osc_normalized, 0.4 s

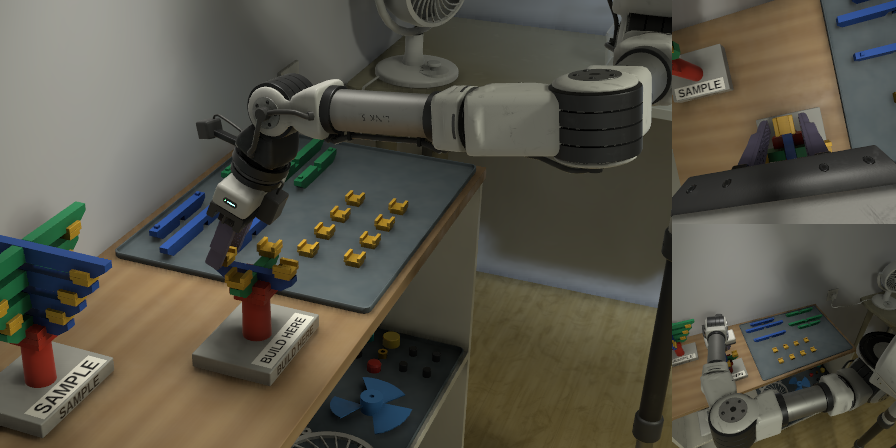R 792 135 136, 35 -14 -92, -38 -92 0, 40. Base. Camera 647 1374 814, 0 -89 -46, -100 -1 1

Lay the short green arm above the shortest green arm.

[-0.004, -0.016, 0.083, -0.001, 0.000, -0.014, 0.27, 0.000, 0.000, 0.000]
